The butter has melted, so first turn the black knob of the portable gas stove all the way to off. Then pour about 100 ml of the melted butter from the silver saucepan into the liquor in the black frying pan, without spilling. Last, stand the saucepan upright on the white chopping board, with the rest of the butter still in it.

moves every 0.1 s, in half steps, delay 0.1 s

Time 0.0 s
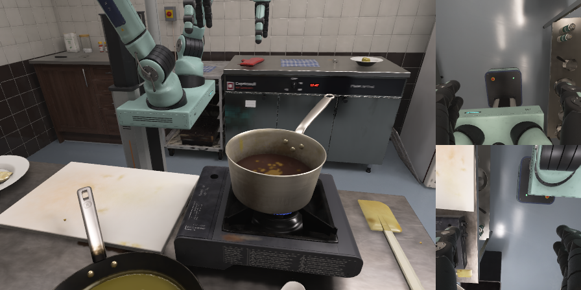C528 R486512476499600500520500598152t500408677i515590678m485590678e402460498 L542528534500600500480500402152t500592677i515409678m485409678e499457612

hold
R502504498498498502500t500504500i500497500m500497500 L501500504
R503510493495496505500t500507500i500493500m500493500 L502500510
R504524489491494508500t500510500i500490500m500490500 L505500519
R507536483486490512500t500510500i500490500m500490500 L507500531
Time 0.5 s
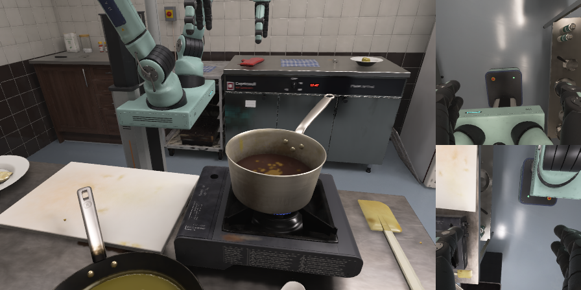C528 R487513474497600498518503598148t500414677i515584679m485584679e403459497 L542528536500600500480500402152t500592677i515409678m485409678e499457613

R510548474481486517500t500509500i500490500m500490500 L509500545
R511558470477484520500t500507499i500490499m500490499 L513500555
R513564467475484520500t500506499i500490499m500490499 L514500561
R513564467473484521500t500506500i500490500m500490500 L512498561
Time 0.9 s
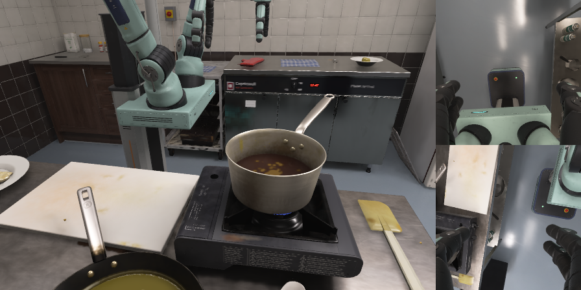C528 R488524468485597482506519598123t500425677i515571678m485571678e409457495 L545528546500600500480500402152t500592677i515409678m485409678e497455620

R513564467473482523500t500507500i500490500m500490500 L511498555
R513564466473482523500t500508500i500489500m500489500 L512500547
R513564466475482520500t500508500i500488500m500488500 L508500535
R511564468475482520500t500508500i500489500m500489500 L504500522
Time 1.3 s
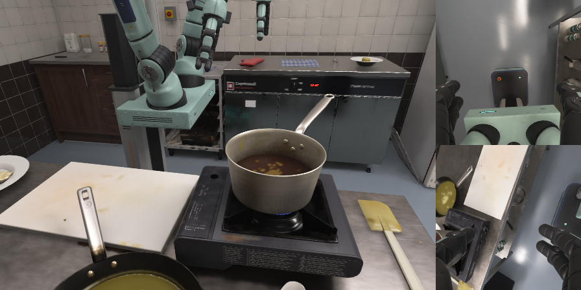C528 R491538460473588462490537592102t500434677i515558678m485558678e421455491 L547528557500600500480500402152t500592677i515409678m485409678e495454629

R509564468473482521500t500508500i500489500m500489500 L502500512
R511564466473482521500t500509500i500489500m500489500
R511566466475482522500t500509500i500488500m500488500
R511566466475482522500t500509500i500488500m500488500
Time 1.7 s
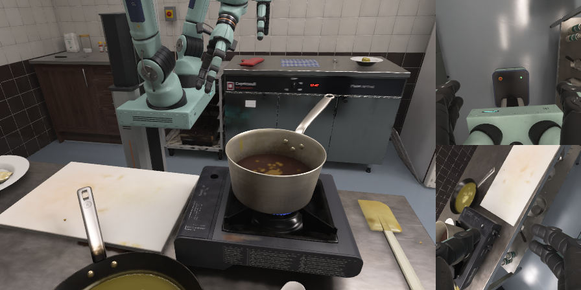C528 R493552453467574442471551581078t500444677i515545678m485545678e437455486 L547528559500600500480500402152t500592677i515409678m485409678e494454631

R511566466475482520500t500509500i500488500m500488500
R511566468475482520500t500510500i500488500m500488500
R509564468475482522500t500511500i500494500m500494500
R509564466475482522500t500511500i500495500m500495500
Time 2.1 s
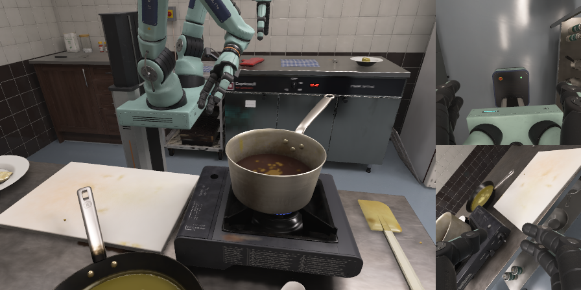C528 R495565445465556425453558566052t500456677i515530678m485530678e460459480 L547528559500600500480500402152t500592677i515409678m485409678e494454631

R509562466475482520500t500511500i500496500m500496500
R507560468475484520500t500511500
R507560470477484520500t500505499i500495499m500495499
R509558470477484520500t500501500i500499500m500499500
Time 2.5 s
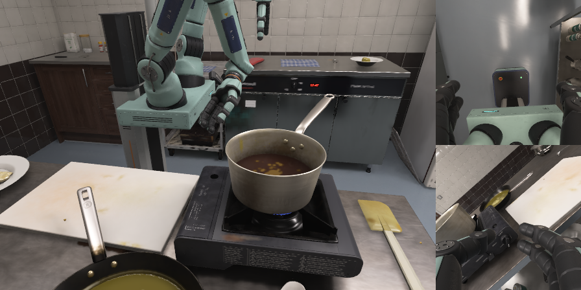C528 R497578438468536413436560549034t500470677i515526678m485526678e486471475 L547528559500600500480500402152t500592677i515409678m485409678e494454631

R507556468477484518500t500502500
R507556468477484518500t500507499i500496499m500496499
R507556468477484520500t500500501i500501500m500501500e593606499
R507554470479486520500t500501500e579608497
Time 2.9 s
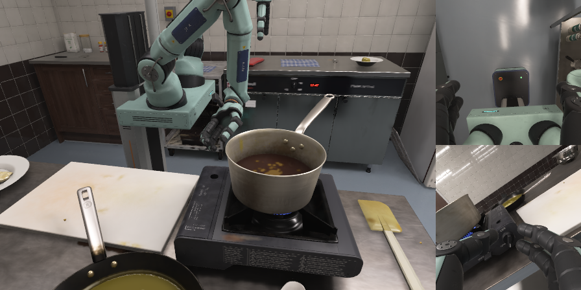C528 R499590431475517405424557530027t500474676i515523677m485523677e509489475 L547528559500600500480500402152t500592677i515409678m485409678e494454631

R505552471481486517500e568602505
R504540477484488513500
R502526488489492508500
R501512494495496505500
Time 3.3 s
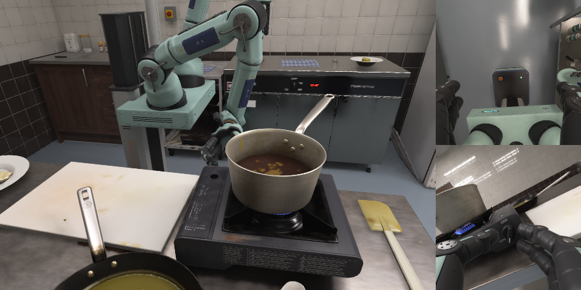C528 R501600425482501402415551516030t500473676i515525678m485525678e524510476 L547528559500600500480500402152t500592677i515409678m485409678e494454630

hold
hold
R499504492
R499508482500500498500
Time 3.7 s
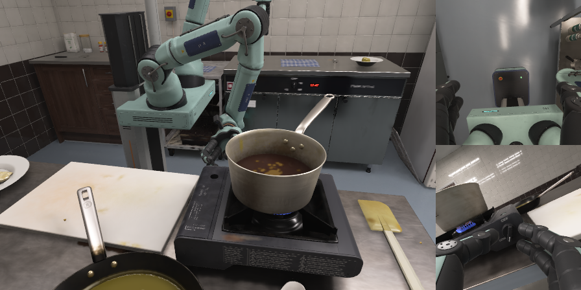C528 R501601424483500401414550514030t500473676i515525678m485525678e526514477 L547528559500600500480500402152t500592677i515409678m485409678e494454630

R497512470499500496500e498508490
R496516462499500496500e503508495
R496514462
R497508468502500498500
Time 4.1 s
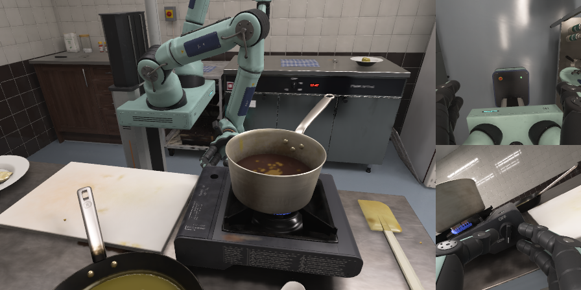C528 R500604418483499401415552514030t500473676i515525678m485525678e526516476 L547528559500600500480500402152t500592677i515409678m485409678e494454630

R496504478
R498500488
hold
hold
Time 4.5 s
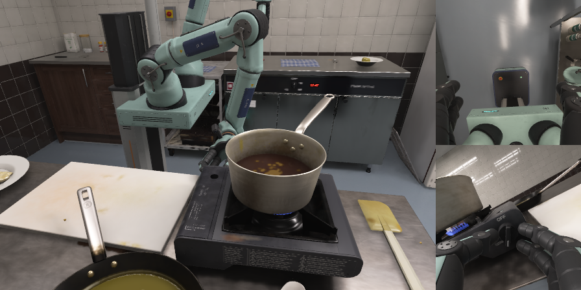C528 R500604414483501401416552515030t500473676i515525678m485525678e525516473 L547528559500600500480500402152t500592677i515409678m485409678e494454630

hold
Rt500501500i500499500m500499500
Rt500504500i500496500m500496500
Rt500504500
Rt500504500i500496500m500496500
Rt500504500i500496500m500496500
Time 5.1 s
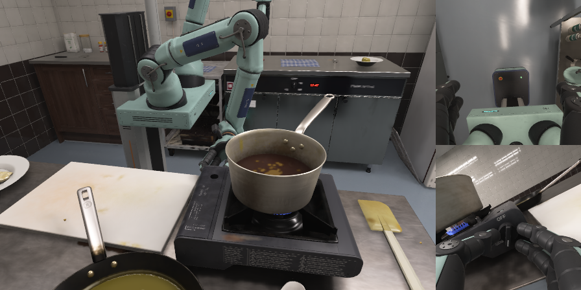C528 R500604414483501401416552515024t500476676i515522678m485522678e525516473 L547528559500600500480500402152t500592677i515409678m485409678e494454630

Rt500504500i500496500m500496500
Rt500504500i500496500m500496500
Rt500504500i500496500m500496500
Rt500504500i500496500m500496500
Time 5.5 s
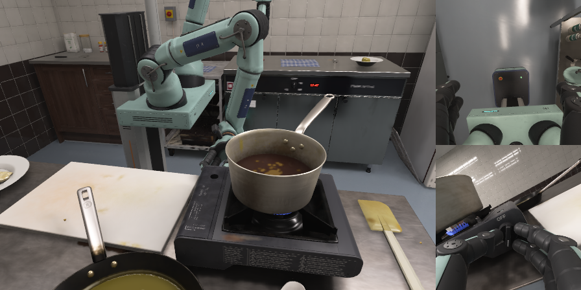C528 R500604414483500401416552515015t500481676i515518678m485518678e525516473 L547528559500600500480500402152t500592677i515409678m485409678e494454630

Rt500504500i500496500m500496500
Rt500504500i500501500m500501500
Rt500504499i500496499m500496499
Rt500514493i500488495m500488495
Rt500524487i500479491m500479491
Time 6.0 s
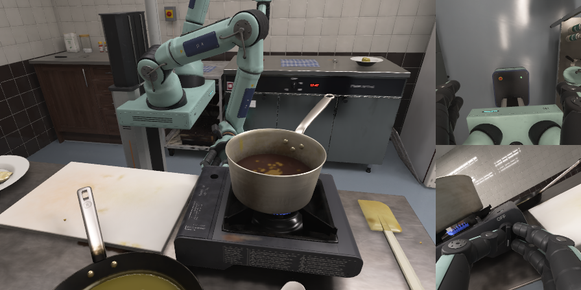C528 R500604414483500401416552515009t500485677i515516678m485516678e525516473 L547528559500600500480500402152t500592677i515409678m485409678e494454630

R498500498498500498500t500526486i500478490m500478490
R498500498496500487500t500522489i500481492m500481492e505502505
R498500498495500470500i500485494
R498500500491500447500t500521489
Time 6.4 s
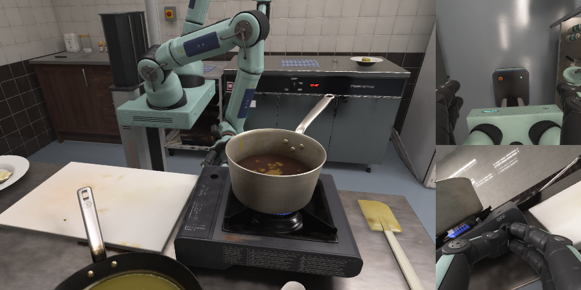C528 R500604414483500401420558514003t500487675i515512677m485513677e525517474 L547528559500600500480500402152t500592677i515409678m485409678e494454630

R500500498485500423500t500522489i500484494m500483493
R502502498481500408500t500523488i500483492m500483492
R502506498476502403500
R502508498473504399500t500525487i500481491m500483491e488530463
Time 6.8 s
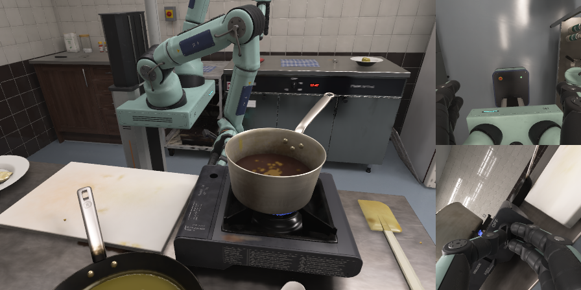C528 R500603414484504401462592510003t500487676i515513677m485511678e521513469 L547528559500600500480500402152t500592677i515409678m485409678e494454630

R501508496471504399500e488534462
R501506496472504401500t500525486i500480490m500481490e491534467
R501504494472504401500i500482491m500477488
R501506494472504405500e507532491
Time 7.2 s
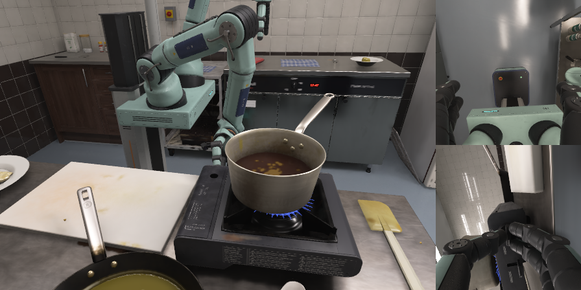C528 R500604414484505401532595499002t500487676i515510678m485514678e515514460 L547528559500600500480500402152t500592677i515409678m485409678e494454630

R501506494471504411500e517530503
R501504496474504413500e517526507
R501502496476502415500e515518508
R501500496480502416500e509510505
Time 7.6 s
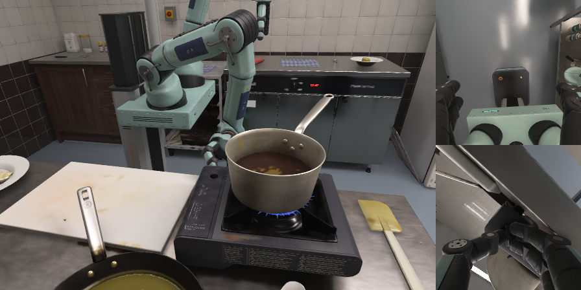C528 R500604414483502401583555487002t500487675i515511677m485513677e515517458 L547528559500600500480500402152t500592677i515409678m485409678e494454630

R501500496482502416500t500526486m500479490e505506503
R501500496483502422500e502504502
R501500496486500441500
R501500496492500465500e500502498
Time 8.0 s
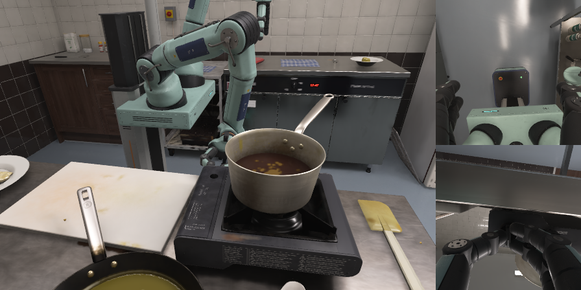C528 R500604414483500401599499483002t500487676i515511677m485512677e516518459 L547528559500600500480500402152t500592677i515409678m485409678e494454630

R501500496497500482500
R501500496499500494500
hold
hold
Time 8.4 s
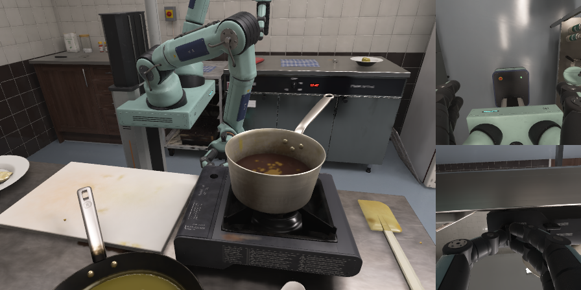C528 R500604414483500401598489483003t500487676i515510677m485514677e516518458 L547528559500600500480500402152t500592677i515409678m485409678e494454630

R501500496500500500500t500516492i500490495m500486494
R502500498500500502500t500503499i500498499m500497499e506496509
R503498504501500504500t500499500i500501500m500501500e513494518
R504494512501500504500e513492520
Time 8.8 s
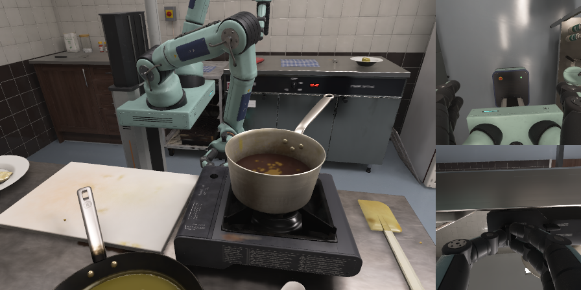C528 R500604414483500401598490483005t500485676i515511677m485514677e516518459 L547528559500600500480500402152t500592677i515409678m485409678e494454630

R507488527501500504500t500500499i500501500m500501500e519486531
R513480540503502504500t500500499i500501500m500501500e522476545
R523464543505506503500t500496500i500506500m500505500e513450553
R534450535508510501500t500491501i500510501m500508501e491424546
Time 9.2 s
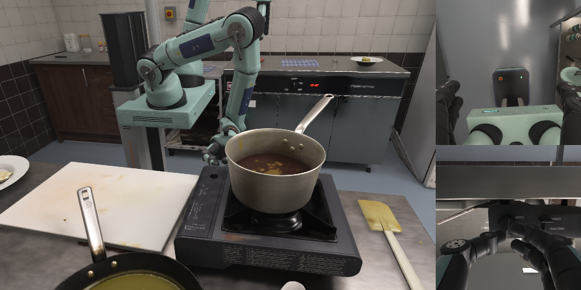C528 R502601420483501402598493483007t500484675i515513677m485515678e520515466 L547528559500600500480500402152t500592677i515409678m485409678e494454630

R546432523514512500500t500489501i500513501m500511501e466398542
R557420511518516501500t500488501i500513501m500512501e447388533
R564412506520518501500t500488500i500513500m500512500e435394525
R567408501520520501500t500488500i500512500m500512500e434412519
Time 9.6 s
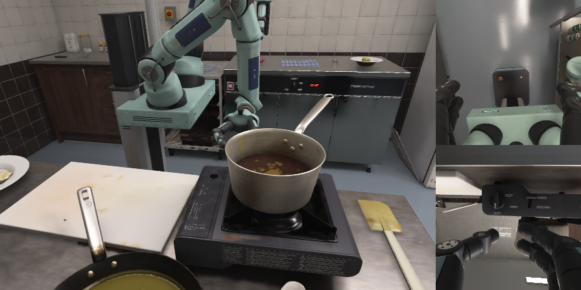C528 R512586425473511404596497472033t500471677i515527678m485528679e514495475 L547528559500600500480500402152t500592677i515409678m485409678e494454630

R569408501521520503500t500491500i500510500m500509500e442430518
R567408499519518503500
R567408499518518501500
R565406499518518501500
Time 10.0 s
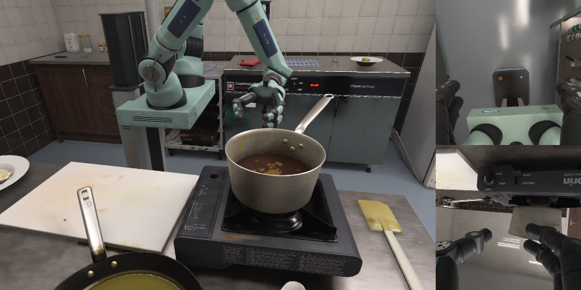C528 R526567426459525412591504459054t500461677i515538678m485538678e502479479 L547528559500600500480500402152t500592677i515409678m485409678e494454630

R565408499519518503500t500499500
R567410499519518503500
R564422496518518501500
R561434490514516502500
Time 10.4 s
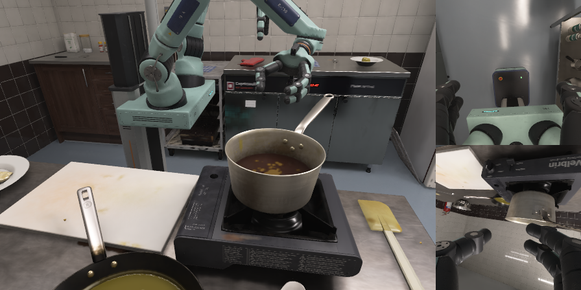C528 R540548426447537423584512448056t500460677i515538678m485538678e500475485 L547528559500600500480500402152t500592677i515409678m485409678e494454630

R558456480512512502500
R558480470511508502500e553548501
R557498462507508503500e558562495
R556512456504506501500
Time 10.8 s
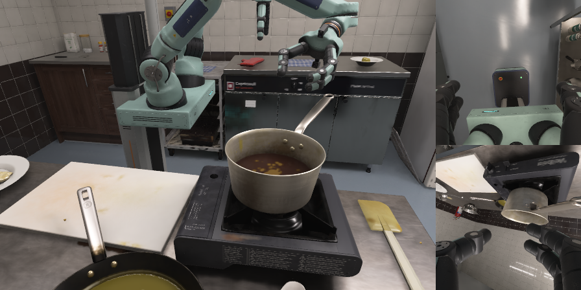C528 R552540422440544433579519441056t500460677i515538678m485538678e509482488 L547528559500600500480500402152t500592677i515409678m485409678e494454631

R552520457504504501500
R539518465502502502500
R527514477500502500500
R512506488
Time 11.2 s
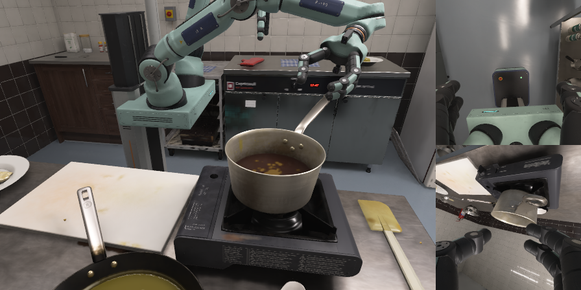C528 R562544414437545437576521439056t500460677i515538678m485538678e522498487 L547528559500600500480500402152t500592677i515409678m485409678e494454631

hold
R500498500500498500500
hold
R500500500
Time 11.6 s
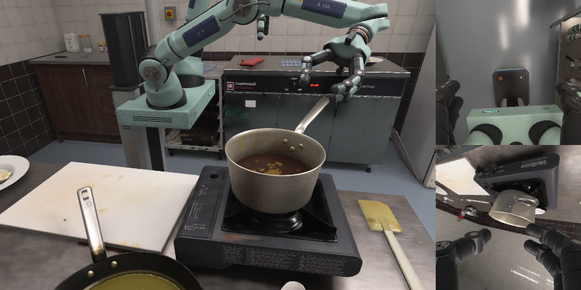C528 R563544413437545437576521439056t500460677i515538678m485538678e523501486 L547528559500600500480500402152t500592677i515409678m485409678e494454630

R497504496
R493512495
R488524488
R481538481
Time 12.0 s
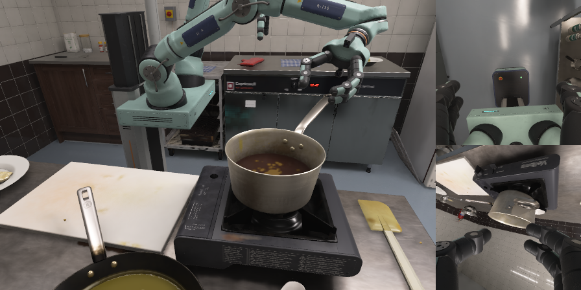C528 R562546413437545437577521439056t500460677i515538678m485538678e523500486 L547528559500600500480500402152t500592677i515409678m485409678e494454630

R476546476
R474548476
R474542478
R477530482
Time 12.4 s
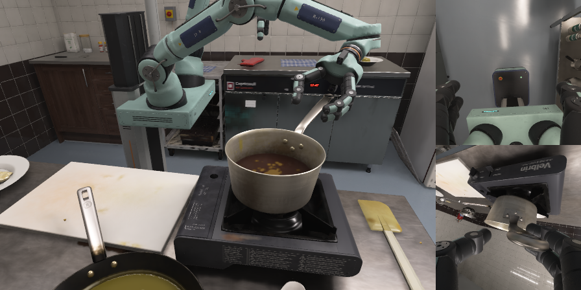C528 R557556408437545437576521439056t500460677i515538678m485538678e521500481 L547528559500600500480500402152t500592677i515409678m485409678e494454630

R477520484
R477514485
R482510489
R489504492
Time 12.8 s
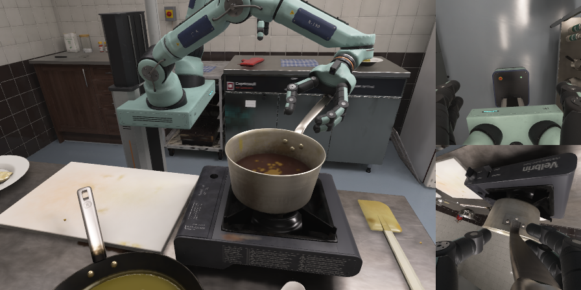C528 R552560404437545437576521439056t500460677i515538678m485538678e518499477 L547528559500600500480500402152t500592677i515409678m485409678e494454630

R493502495
Re492500491
hold
hold
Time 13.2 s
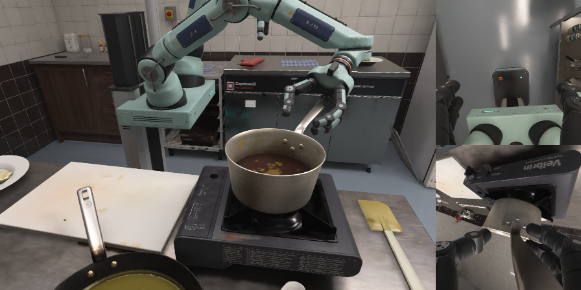C528 R551561403437545437577521439056t500460677i515538678m485538678e516498475 L547528559500600500480500402152t500592677i515409678m485409678e494454630

hold
Rt500511500i500488500m500488500
Rt500519500i500484499m500484498
Rt500519499i500480495m500483498
Rt500519498i500480494m500484497
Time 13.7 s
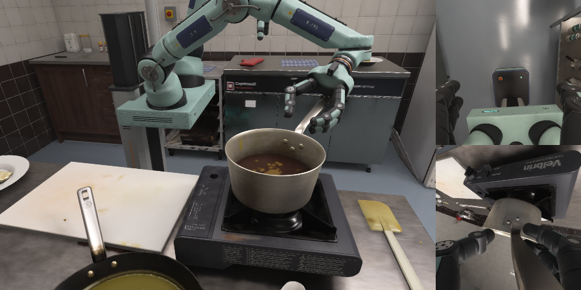C528 R551561403437545437577521439037t500470677i515530678m485529678e516498475 L547528559500600500480500402152t500592677i515409678m485409678e494454630

Rt500520496i500481492m500484496
Ri500482491m500483495
Ri500482490m500484494
Rt500505498i500483489m500486495
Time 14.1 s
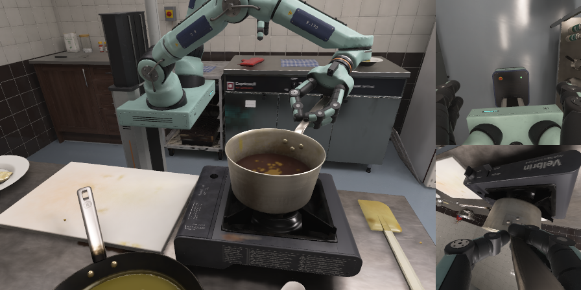C528 R551561403437545437576521439000t500493674i515506669m485510674e516498475 L547528559500600500480500402152t500592677i515409678m485409678e494454630

Ri500484490m500492498
Rt500505498m500497500
Rt500505498i500487491
Rt500505498i500484488m500498499
hold
R500496500
R500492500i500484488
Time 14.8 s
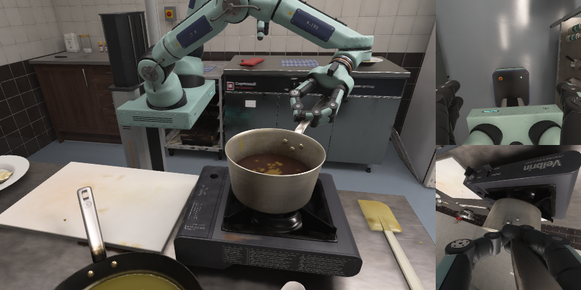C528 R551561403437545437576521439000t500491675i515499666m485504673e516498475 L547528559500600500480500402152t500592677i515409678m485409678e494454630

R500486500498500500500
R500476502
R500466502496500503500
R501458504
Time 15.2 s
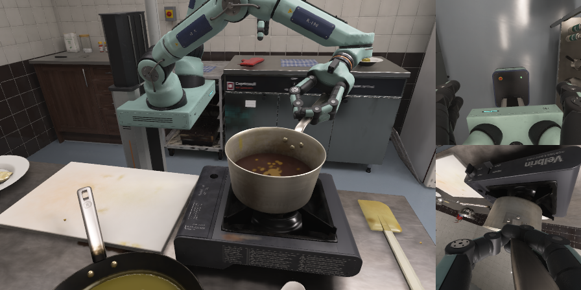C528 R551558403437545437576522439000t500491675i515500666m485504673e516497476 L547528559500600500480500402152t500592677i515409678m485409678e494454630

R500454502492500503500
R500450502487500508500
R500462502486500510500
R500474502
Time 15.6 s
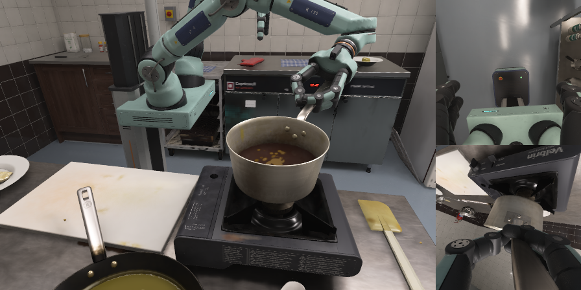C528 R551550403437546437576522439000t500491674i515500667m485504673e515494477 L547528559500600500480500402152t500592677i515409678m485409678e494454630

R500486502
hold
hold
R500494502486500510500
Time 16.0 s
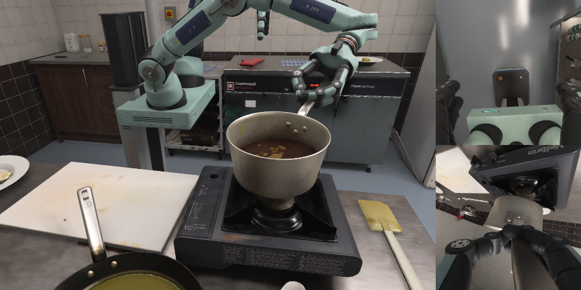C528 R551548403437545437576522439000t500491674i515500667m485504673e515494478 L547528559500600500480500402152t500592677i515409678m485409678e494454630

R500492502484500511500
R498492502484500511500
R498494502486500510500
R498496502
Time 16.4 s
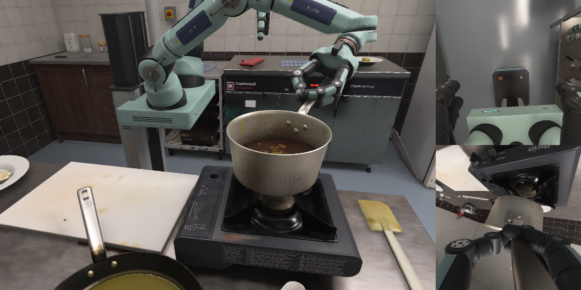C528 R551548403436543436576521439000t500491674i515500667m485504673e515494479 L547528559500600500480500402152t500592677i515409678m485409678e494454630

R500496502487500508500
R500494502487500508500
R494494501
R488494498
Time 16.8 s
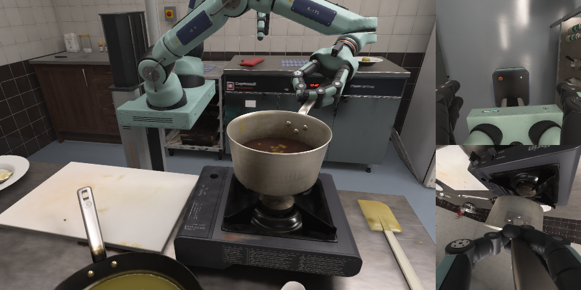C528 R552548403436542435576521439000t500491674i515500667m485504673e516494479 L547528559500600500480500402152t500592677i515409678m485409678e494454630

R476492492487498508500
R465492485489494508500
R450490478491492508500
R437490472491492506500
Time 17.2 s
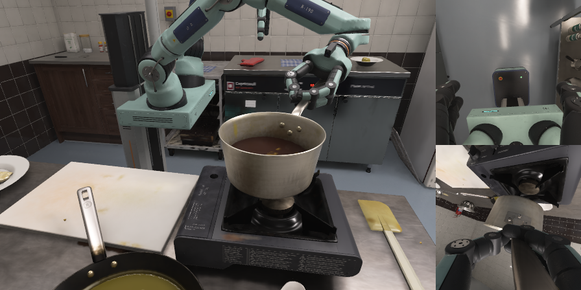C528 R546548400438542433578521441000t500491674i515500667m485504673e511490477 L547528559500600500480500402152t500592677i515409678m485409678e494454630

R423490464491492506500e420452467
R415490461493490505500e411452466
R412488458494490503500e412452480
R412488458494490503500e417454491
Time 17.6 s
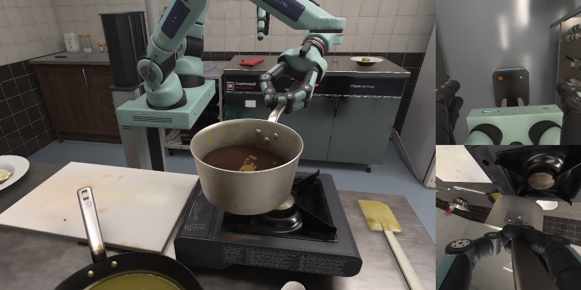C528 R530547391444544430583521448000t500491674i515500667m485504673e495480469 L547528558500600500480500402152t500592677i515409678m485409678e495454630

R414488457494490503500e420460495
R414490455496492503500e423464499
R414492455498492502500e425468500
R416492455498492502500e428470504
